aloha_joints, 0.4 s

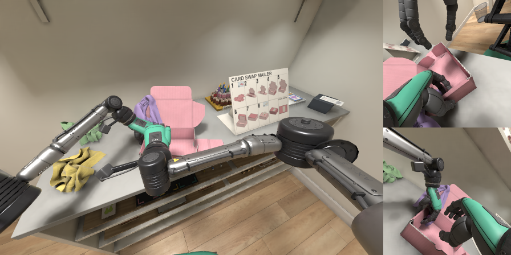R joints 83 18 -94 120 6 -95 92, 469 81 146, 50 5 -86, 86 10 50, 40, tips 13 21 124, 22 75 125, 4 75 125, -13 77 122, -27 80 109. L joints 63 32 -48 71 87 -86 -70, 553 141 42, 2 5 -100, 13 99 5, 22, tips 17 -28 125, 25 -64 125, 2 -64 125, -10 -43 57, -22 -41 52. Torso joints 230. Base. Head -6 33. Camera 150 -9 489, 75 -9 -66, -10 -99 1
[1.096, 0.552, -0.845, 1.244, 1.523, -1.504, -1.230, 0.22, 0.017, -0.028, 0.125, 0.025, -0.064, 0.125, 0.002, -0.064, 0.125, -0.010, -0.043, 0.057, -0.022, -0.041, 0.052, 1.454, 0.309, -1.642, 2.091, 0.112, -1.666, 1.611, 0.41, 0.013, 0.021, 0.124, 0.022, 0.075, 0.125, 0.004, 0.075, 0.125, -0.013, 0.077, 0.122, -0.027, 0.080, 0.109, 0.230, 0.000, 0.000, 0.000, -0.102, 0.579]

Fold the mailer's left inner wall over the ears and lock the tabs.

[1.210, 0.516, -0.993, 1.291, 1.357, -1.564, -1.086, 0.42, 0.014, -0.019, 0.124, 0.024, -0.075, 0.125, 0.006, -0.075, 0.125, -0.010, -0.040, 0.066, -0.022, -0.040, 0.058, 1.454, 0.309, -1.642, 2.090, 0.112, -1.666, 1.611, 0.48, 0.015, 0.016, 0.125, 0.021, 0.077, 0.126, 0.004, 0.078, 0.125, -0.013, 0.077, 0.122, -0.028, 0.079, 0.109, 0.230, 0.000, 0.000, 0.000, -0.099, 0.579]
